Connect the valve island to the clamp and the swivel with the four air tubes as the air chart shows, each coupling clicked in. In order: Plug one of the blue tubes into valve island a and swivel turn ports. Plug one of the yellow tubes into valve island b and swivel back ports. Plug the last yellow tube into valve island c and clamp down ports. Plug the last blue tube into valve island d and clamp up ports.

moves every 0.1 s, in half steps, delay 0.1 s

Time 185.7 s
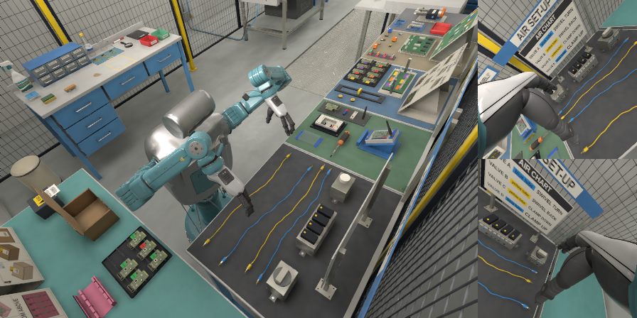C548 R477674363500600500569500428096t515488623i521606624m504606625e397661368 L519686457500600500431500572096t515512623i521394624m504394625e528675531

hold
R500496500 L500496500
R498488501e508500497 L498488501e504496492
R497476502e509496496 L497476502e506490488
R497466502e512486499 L497466502e505480489
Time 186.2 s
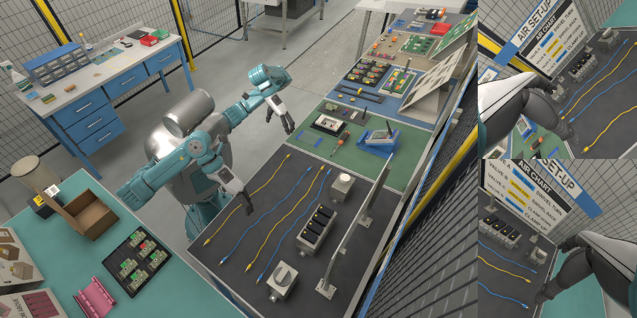C548 R477672363500600500569500428096t515488623i521606624m504606625e398661367 L519683457500600500431500572096t515512623i521394624m504394625e529674530

R498456504499500498500e511478505 L500458503499500498500e503472490
R500448503e514472509 L500450500e500466490
R500448500e514468512 L498448501e499462488
R500454500e508466511 L500452500e497462492
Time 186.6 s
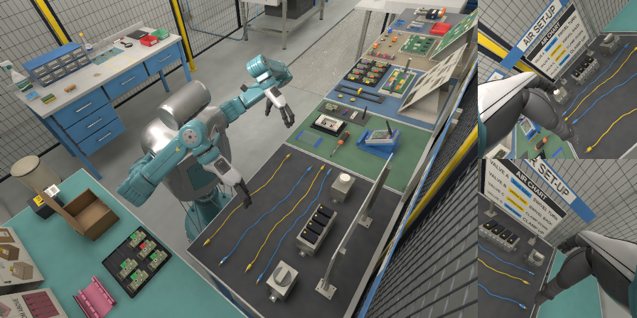C548 R476661363501600500569499428096t515488623i521606624m504606625e400655369 L519673457501600499431501572096t515512623i521394624m504394625e529667528

R500458500e505466511 L500458500e498464497
R500458500e505466511 L500460500e498464497
R500458500e505464511 L500458500e496462495
R500456500e505462511 L500454500e495460496
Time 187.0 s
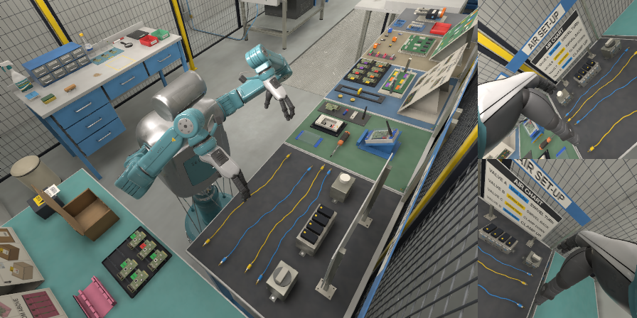C548 R476652363501600500569499428096t515488623i521606624m504606625e401648371 L519664457500600500431501572096t515512623i521394624m504394625e528660527

R500456500e507462513 L500454500e495460496
R500458500e505464511 L500458500e496464498
R502462499e504466509 L502462499e496466498
R502462499e504466509 L502462499e496466498
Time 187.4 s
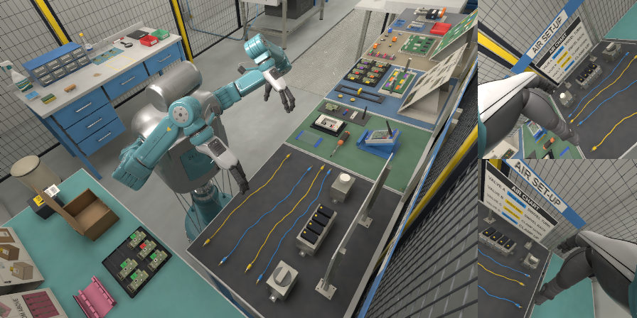C548 R476643363501600500569499428096t515488623i521606624m504606625e402640374 L519655457500600500431501572096t515512623i521394624m504394625e527652526

R502460499e505466511 L500460500e498464497
R500458500e505464511 L500458500e496464495
R500462500e504466509 L500460500e498464497
R500464500e504466509 L502464499e498466497
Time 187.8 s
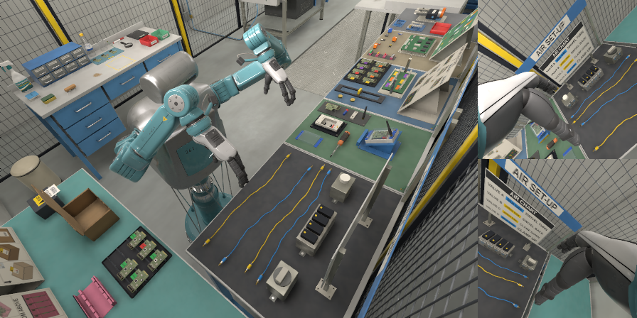C548 R477635363501600500569499428096t515488623i521606624m504606625e403633376 L519646457501600500431501572096t515512623i521394624m504394625e527644525

R502464499e506468508 L502464499e498466497
R502462499e507466510 L502462499e498466494
R502462499e507466510 L499462498e498466494
R500464500e507468510 L500464500e498468494
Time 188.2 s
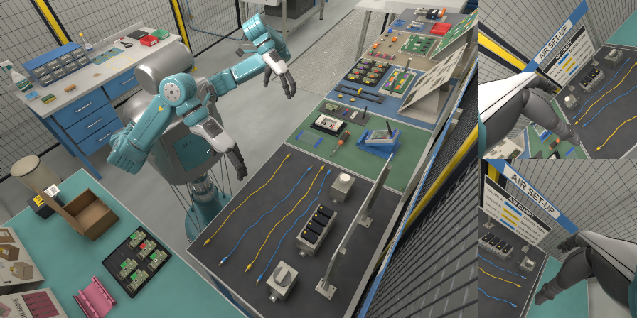C548 R477626363501600500569499428096t515488623i521606624m504606625e404626378 L519637457500600500431501572096t515512623i521394624m504394625e526638524

R502466499e509472509 L502466499501500502500e500472493
R500470497501500502500e509474506 L502468499e501474492
R500476497e506478501 L502474499e501476494
R502486499e507492500 L500486500e500488497
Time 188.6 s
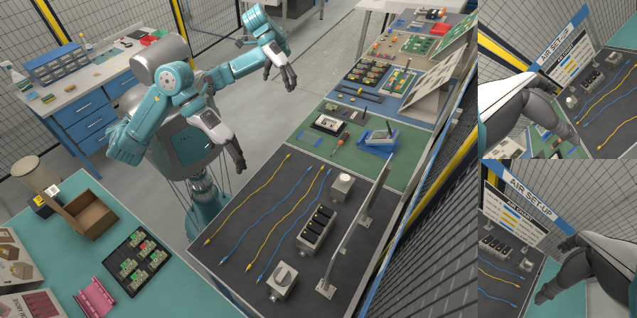C548 R477621363500600500569500428096t515488623i521606624m504606625e406621379 L519632457500600500431500572096t515512623i521394624m504394625e526632523

Re506502501 L500496500
L502500499
R500500500
hold
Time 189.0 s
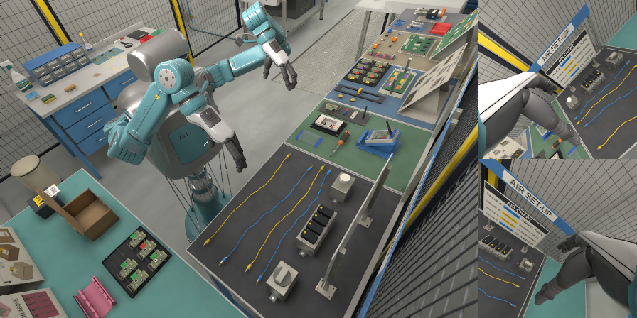C548 R477620362500600500569500428096t515488623i521606624m504606625e407621379 L519631457500600500431500572096t515512623i521394624m504394625e526632523

hold
hold
B506501503
B519503508
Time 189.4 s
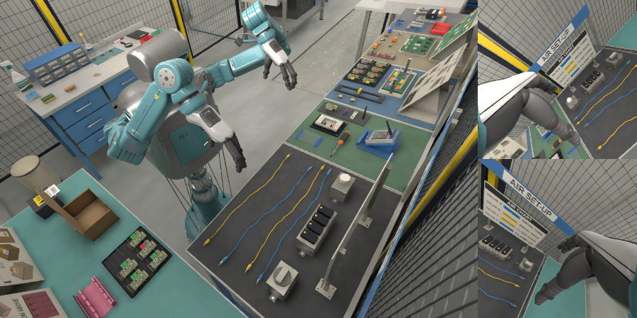C548 R477620363500600500569500428096t515488623i521606624m504606625e408621379 L519631457500600500431500572096t515512623i521394624m504394625e527632523

B533506514
B545508519
B554510523
B557511525
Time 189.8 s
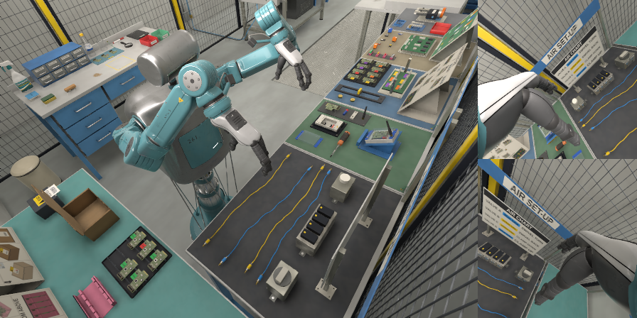C548 R504620355500600500574500433096t515488623i521606624m504606625e429621368 L539631451500600500426500567096t515512623i521394624m504394625e540632519

L500500500 B555511524
B548509521
B537507517
B524504511
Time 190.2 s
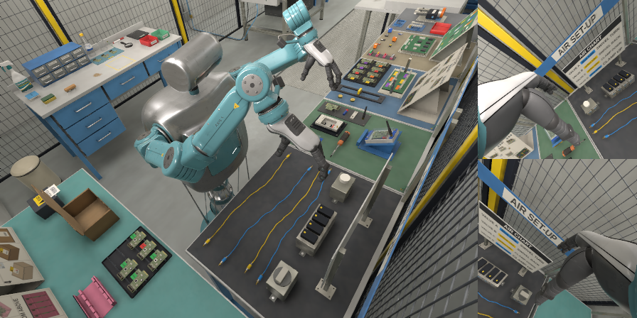C548 R528621349499600500578501437096t515488623i521606624m504606625e454621358 L558632448499600500422499563096t515512623i521394624m504394625e555632515

B510502504
hold
hold
hold
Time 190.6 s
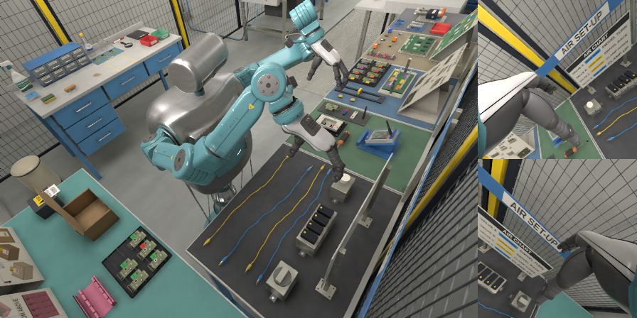C548 R528620350500600500578500437096t515488623i521606624m504606625e457621357 L558631448500600500422500563096t515512623i521394624m504394625e557632515

hold
hold
hold
hold
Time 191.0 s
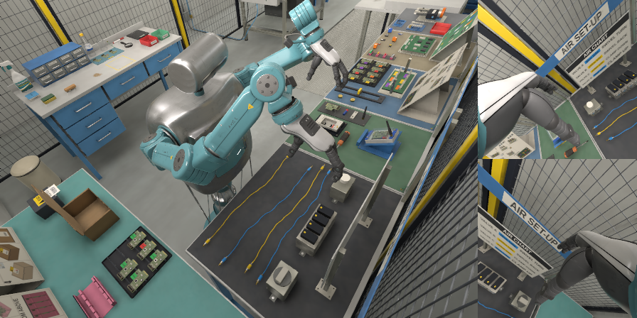C548 R529620349500600500578500437096t515488623i521606624m504606625e457621357 L558631448500600500422500563096t515512623i521394624m504394625e557632515

hold
R502500499
hold
E494508
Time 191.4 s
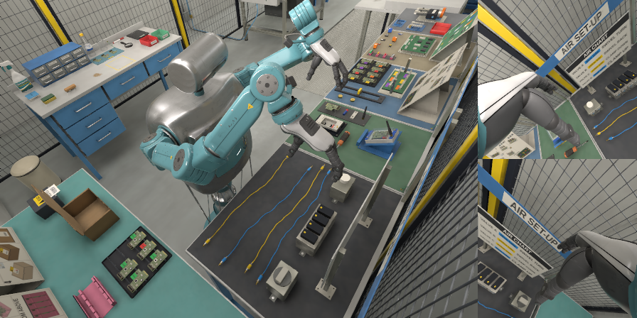C548 R529620349500600500578500437096t515488623i521606624m504606625e457621357 L558631448500600500422500563096t515512623i521394624m504394625e557632515

E479529
E463553
E456563
E464550
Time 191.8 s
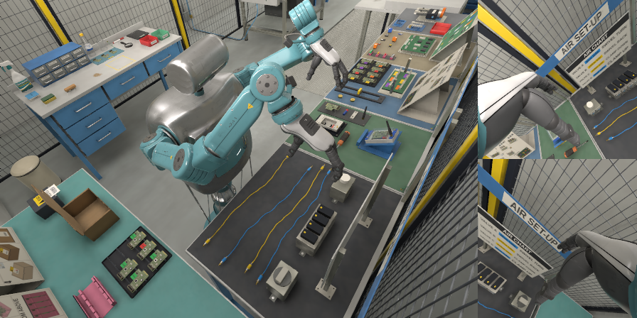C548 R529620349500600500578500437096t515488623i521606624m504606625e457621357 L558631448500600500422500563096t515512623i521394624m504394625e557632515

hold
hold
hold
hold
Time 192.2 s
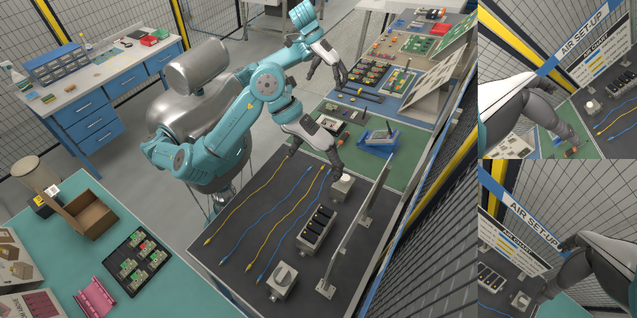C548 R529620349500600500578500437096t515488623i521606624m504606625e457621357 L558631448500600500422500563096t515512623i521394624m504394625e557632515

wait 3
Lm500503500
Li498500500m500520498
Li496500500m500547483
Li495500500m502556459
Lm502539454
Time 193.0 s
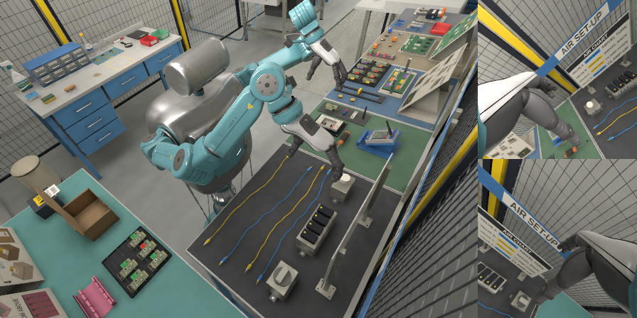C548 R529620349500600500578500437096t515488623i521606624m504606625e457621357 L558631448500600500422500563079t515512623i518394624m504441608e557632515

Li498500500m502516467
hold
hold
hold
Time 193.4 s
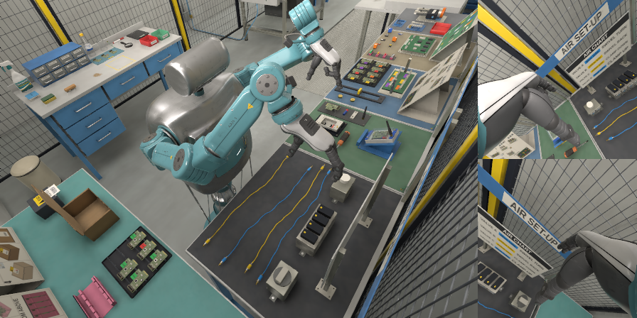C548 R529620349500600500578500437096t515488623i521606624m504606625e457621357 L558631448500600500422500563071t515512623i516395624m506457575e557632515

Rm500497500
Ri498500500m500480498
Ri496500500m500453483
Ri495500500m502444459
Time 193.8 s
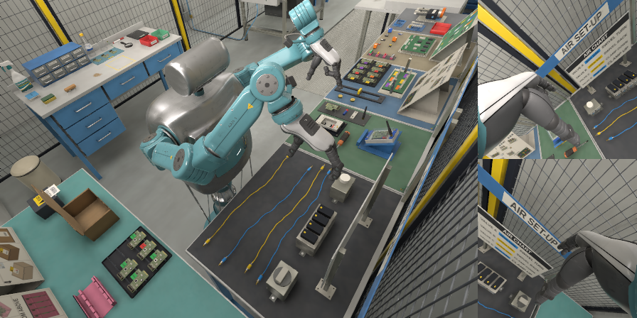C548 R529620349500600500578500437091t515488623i519606624m504583622e457621357 L558631448500600500422500563072t515512623i516394624m506457575e557632515

Rm502461454
Ri498500500m502484467
hold
hold
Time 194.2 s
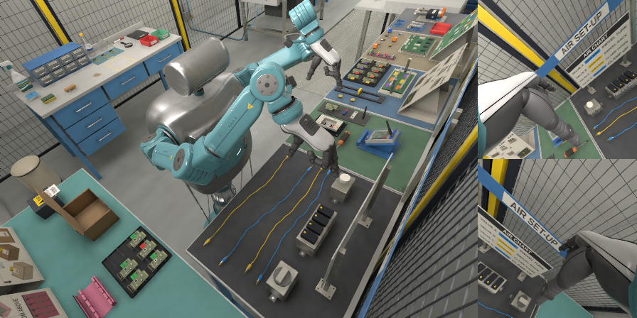C548 R529620349500600500578500437071t515488623i516605624m506544576e457621357 L558631448500600500422500563072t515512623i516394624m506457575e557632515

R495510497500498500500t500501500i499499500 L501510502500498500500t500499500i500501500
R486524493500496500500t500506501i499493501e481516474 L504522505500496500500t500494502i500506502e498504520
R474546488498494501500t500511501i500489501e460528452 L510542509502494499500t500488501i500511501e491506539
R465566483497490503500t500514500i500486498e443536441 L514558514503490500500t500486500i500515498e490510550
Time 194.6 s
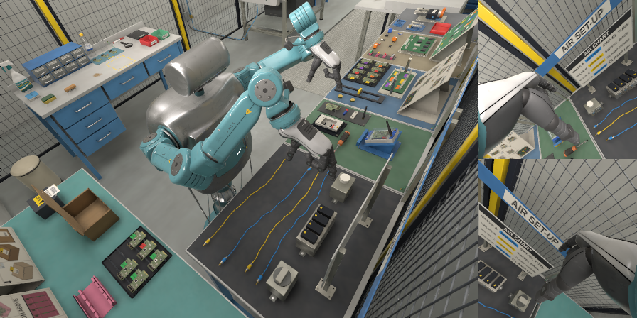C548 R525627347500600499580500440058t515496624i515596625m506543575e453624351 L560638450500600501420500560058t515504625i516404626m506457575e556633519

R455586477497486503500t500513496i500487492e435556434 L517576517503488500500t500489498i500512496e486514556
R450596474498484501500t500512489i500487484e430570438 L521586519503486500500t500491493i500510489e490524550
R446600472498484501500t500512483i501489485 L522592521504484499500t500489486i500511484e493536542
R446600472497484503500t500510487i501490491 L521592519504484499500t500489485i500511487e494536536
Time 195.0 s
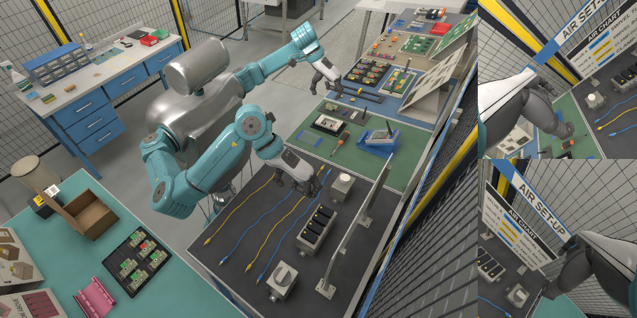C548 R516644343499600497585499448035t516511614i516579610m506543575e439637338 L564653453500600503415498552038t516491618i516419614m506457575e554638529

R446600472498484504500t501511492i502491497 L521592519504486499500t501490488i501510493e494538534
R447600474498484504500t501509497i501496499 L522590521503486500500t501491495i500502499
R447600474497484503500t501504499i501496500 L522592521503484500500t500494497i501506498m500500498
R447600474497482503500t500502500i500498500 L522592521504484499500t500498500i500502500m500500499
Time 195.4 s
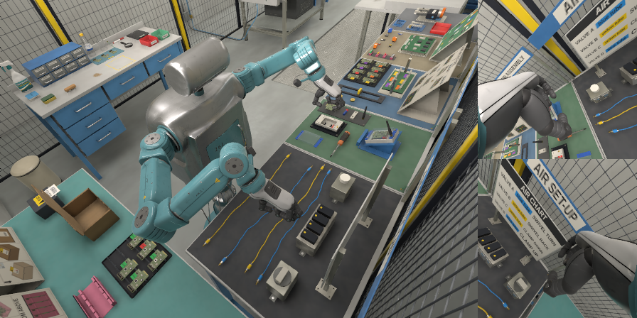C548 R504668336498600493592499460020t517522606i517571608m506543575e422652332 L569675458499600506409497541021t516478606i517428607m506457574e552645535

R450600474497484503500 L520592517504486499500t500498500i500503500
R454602476497484503500t500501500 L520592515504486499500i500501501
R461604481497484503500t500500499i500499500m500500499 L518594509504484499500t500498500
R467606486497484503500t500503499i500495499m500500498 L518596503504484499500t500495498i501506498m500500499
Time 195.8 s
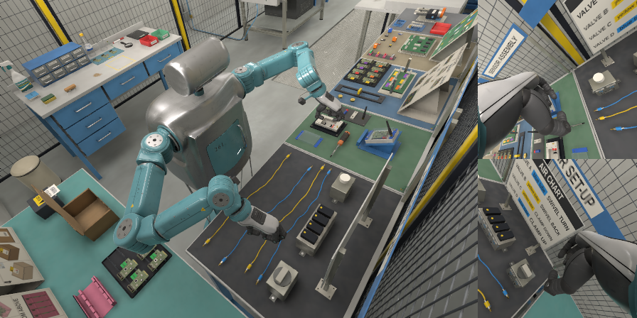C548 R495687332497600491595500470018t517523606i517570608m506543575e405661331 L572692461499600509405496532018t517477607i517430608m506457574e552652538

R474606491497484503500t500501500i500499500m500500499 L516598497502484499500t501488496i502513495m500500497
R478608492498486501500i500501500 L515598493503484497500t501500500i500499500m500500501
R479608494498486501500m500500501 L514598491504484499500t500504501
R479608494497486503500 L515598493504484499500
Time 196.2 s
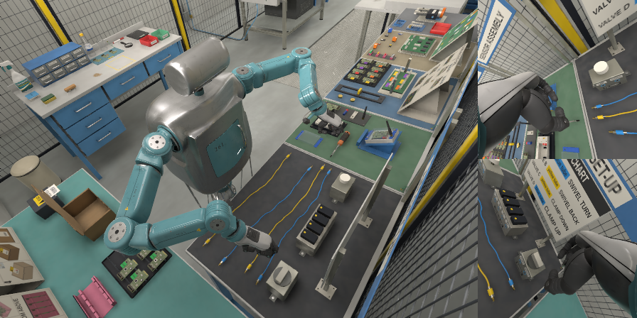C548 R490712330497599488598501482017t517524606i517569607m506543574e396668334 L576715460498599512402496519015t517474606i517432607m506457574e554658533

R479608494497484503500 L515600493503484500500e510534468
R479608494497484503500 L515600493503486497500e511532463
R479608494496486501500 L513598494503486497500
R481606495496486501500 L512596493504484499500
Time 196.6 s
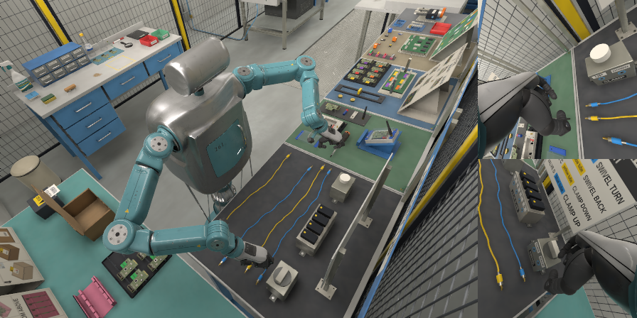C548 R486735328497599485600502492017t517524606i517569607m506543574e392673336 L579736459497599515400496508018t517476606i517430607m506457574e556666526

R483604496497484503500 L514596491503484500500
R486598493498486501500 L515592490502486499500
R492584491497488500500 L515578490503488497500
R498566491497490500500 L514562491503490497500
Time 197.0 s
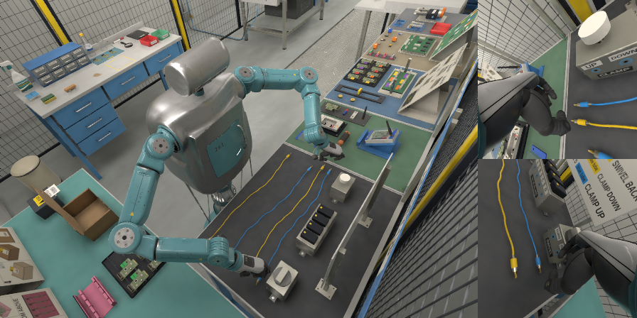C548 R483754327497599483600503502017t517524606i517569607m506543574e393680338 L582754457496598517400496498018t517476606i517430607m506457574e556675517

R504544492 L511542494502492499500
R505526496498496501500 L506524495e502506483
R503510497
L502502499
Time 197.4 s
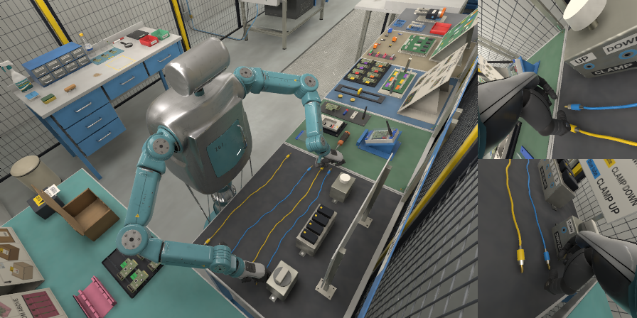C548 R484759326497598482600504505017t517524606i517569607m506543574e395683338 L583758456496598517400497496018t517476606i517430607m506457574e556678513

L500500500
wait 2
Le495508504
Le489524509
Le483536514
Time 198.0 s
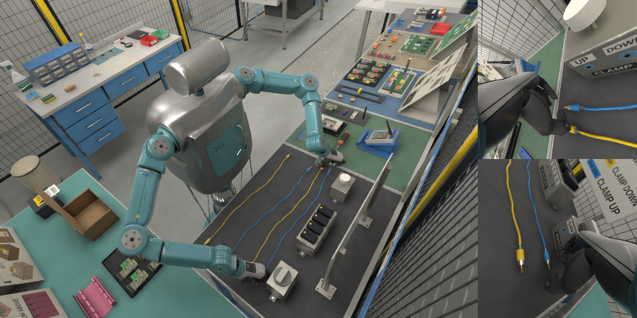C548 R484758326497598482600504505017t517524606i517569607m506543574e395683338 L583758456496598517400497496018t517476606i517430607m506457574e555680513

Ri499501501 Le480540514
Le479540512
Le478542511
Le476542509
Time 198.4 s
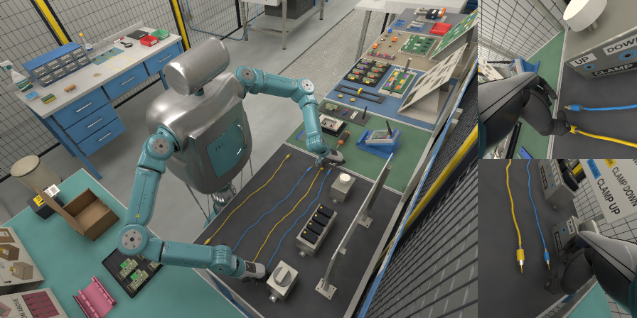C548 R484758326497598482600504505017t517524606i517570608m506543574e395683338 L583758456496598517400496496018t517476606i517430607m506457574e551688516

Ri500500499 Le474542506
Le473540505
Le473538502
hold
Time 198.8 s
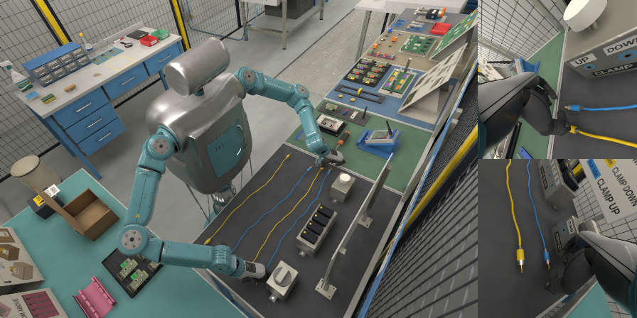C548 R484758326497598482600504505017t517524606i517570607m506543574e395683338 L583758456496598517400496496018t517476606i517430607m506457574e546696517

hold
hold
R503502503 L497504497
R508506506 L494506492
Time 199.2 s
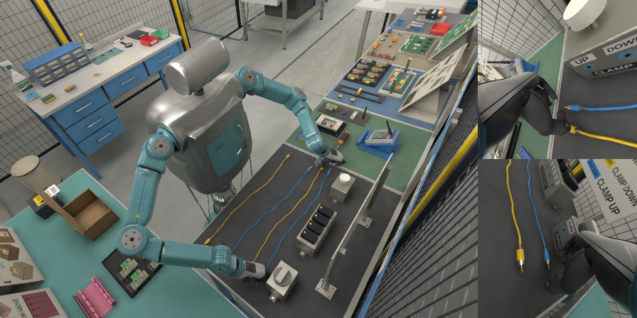C548 R484758326497598482600503505017t517524606i517570607m506543574e395683338 L583758456496598517400497496018t517476606i517430607m506457574e545697517

R510514509 L490512488
R512518511 L488518486
R510522509 L490522488
R508524506503502500500 L494524492
